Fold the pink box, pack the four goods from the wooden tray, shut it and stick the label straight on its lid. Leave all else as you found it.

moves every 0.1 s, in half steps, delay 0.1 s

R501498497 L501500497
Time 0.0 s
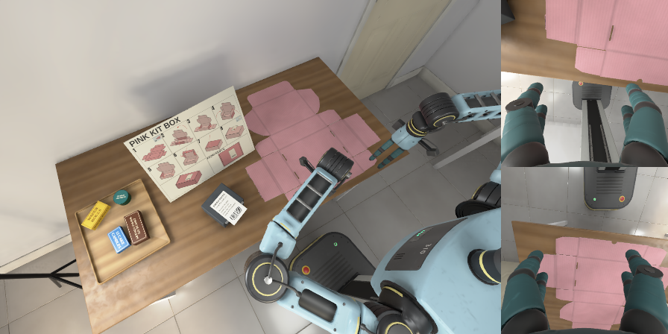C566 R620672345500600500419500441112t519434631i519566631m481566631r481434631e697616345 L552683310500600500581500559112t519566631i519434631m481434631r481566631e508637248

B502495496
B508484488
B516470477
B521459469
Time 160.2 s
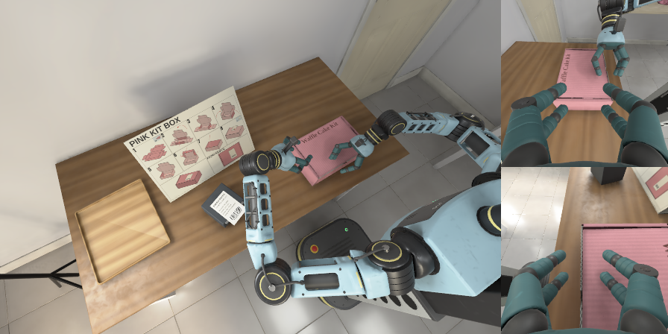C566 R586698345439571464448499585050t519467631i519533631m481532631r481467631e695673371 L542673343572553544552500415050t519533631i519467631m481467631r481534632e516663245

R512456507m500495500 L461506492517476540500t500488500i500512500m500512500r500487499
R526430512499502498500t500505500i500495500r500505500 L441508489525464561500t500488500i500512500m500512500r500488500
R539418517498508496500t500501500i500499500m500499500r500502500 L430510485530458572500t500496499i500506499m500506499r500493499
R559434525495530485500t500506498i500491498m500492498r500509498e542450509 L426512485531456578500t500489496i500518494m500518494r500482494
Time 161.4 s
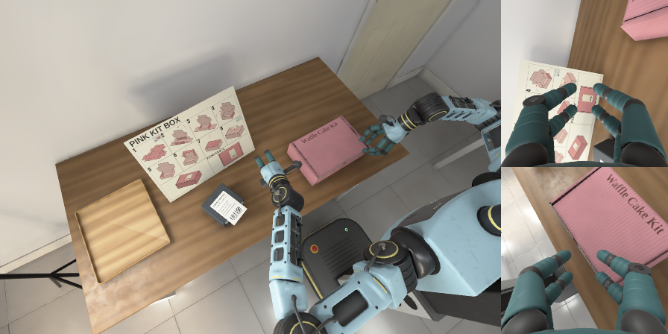C566 R612685358452587490509516598035t519474631i519525631m481526631r481474631e711658371 L512679339475551582546581464022t519520631i519481631m481481631r481519631e523633220

R600508550489580454500 L434508497534460570500
R602508550489582454500 L443506497532464562500
R602508550489582454500 L462502496524474544500
R599508548489580454500
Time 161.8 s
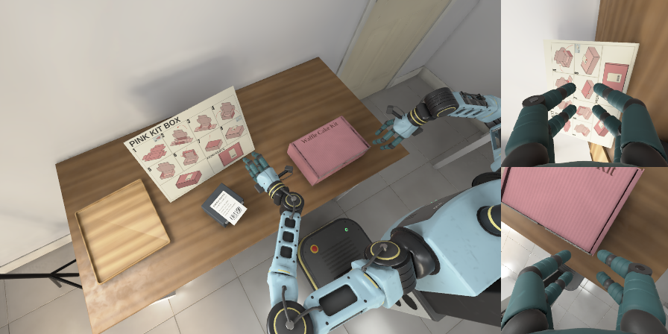C566 R627687366472596500553515583036t519474631i519526631m481526631r481474631e717654369 L500681339444522580517597485023t519520631i519480631m481480631r481520631e520644223

R587508542490570461500 L495500498
R569506533492556466500
R546504522496538478500
R525502510
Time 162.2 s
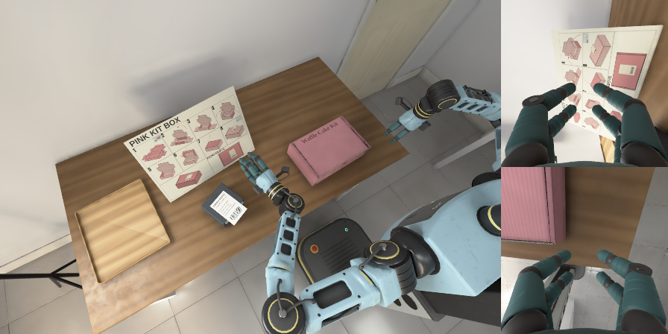C566 R642688374494600501584504554036t519474631i519526631m481526631r481474631e719652368 L497681338437511577507599492023t519520631i519480631m481480631r481520631e519648226

hold
hold
hold
hold
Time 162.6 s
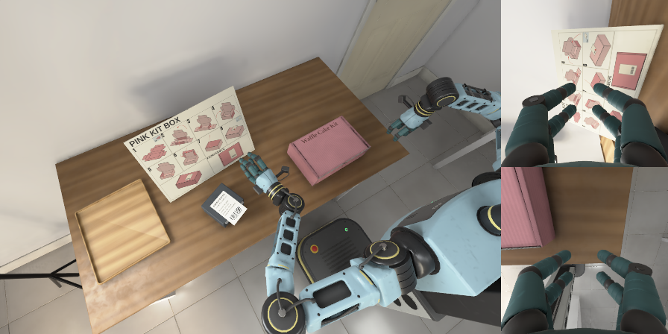C566 R645688375500600500588500547036t519474631i519526631m481526631r481474631e720652368 L497681338437511577507599492023t519520631i519480631m481480631r481520631e519648226

hold
hold
L501498497
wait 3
B495499508
B485496524
R505498496500500500500 B473493542
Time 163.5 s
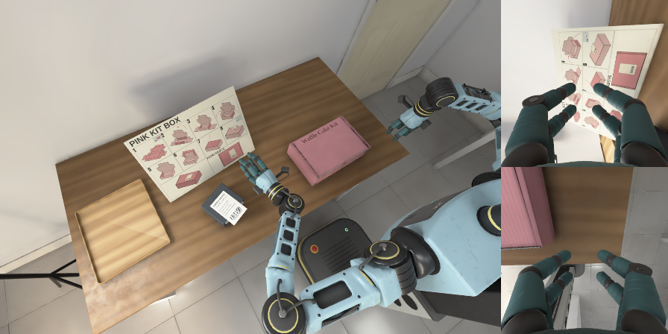C566 R645688375500600500588500547036t519474631i519526631m481526631r481474631e719652368 L497681337436511576507599492023t519520631i519480631m481480631r481520631e519648224

B466491554
R505496493 L505494493501500502500 B464490557
B467491552
B475493539
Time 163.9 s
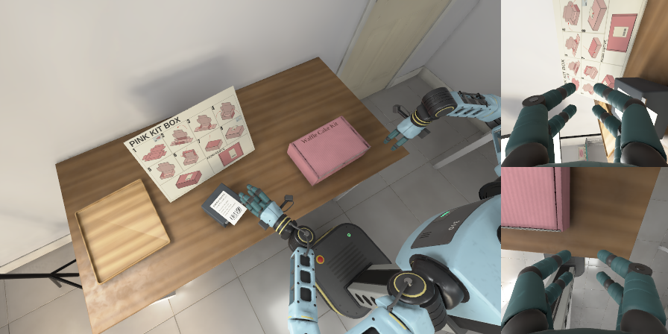C566 R639688363500600501580500560036t519474631i519526631m481526631r481474631e713652368 L498681303425511566508599493023t519520631i519480631m481480631r481520631e537647196

B487496521
hold
hold
L498502501
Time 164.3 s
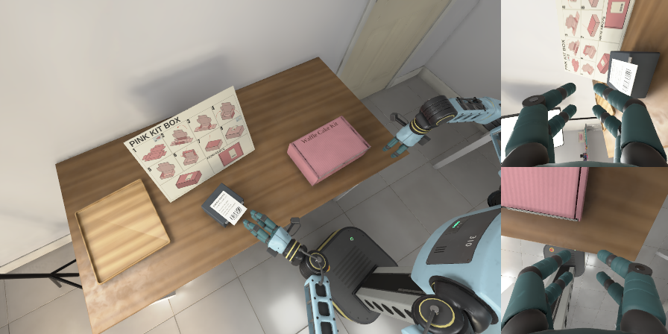C566 R636688358500600500575500566036t519474631i519526631m481526631r481474631e709652368 L501681288420510560508599494023t519520631i519480631m481480631r481520631e547648184

hold
hold
hold
hold
